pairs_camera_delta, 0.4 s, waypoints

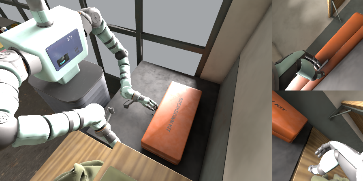R -86 255 663, 3 64 77, 67 56 -49, 36, tips 13 15 104, 18 64 105, 3 64 105. L 108 113 881, 69 67 26, -55 26 79, 14, tips 12 -27 105, 18 -52 105, 4 -54 106. Base. Camera 1527, -3 -64 -77

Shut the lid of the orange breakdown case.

R: position x=+1 y=+1 z=+0 grip=+1 thumb thumb_x=+0 thumb_y=+0 thumb_z=+0 index index_x=+0 index_y=+0 index_z=+0 middle middle_x=+0 middle_y=+0 middle_z=+0 | L: position x=-40 y=-34 z=-10 rotation rx=+2.4 ry=-3.6 rz=+2.9 grip=+21 thumb thumb_x=+0 thumb_y=+10 thumb_z=+0 index index_x=-1 index_y=-11 index_z=+0 middle middle_x=+0 middle_y=-9 middle_z=-1 | base forward=+0 left=+0 turn_left=+0.0
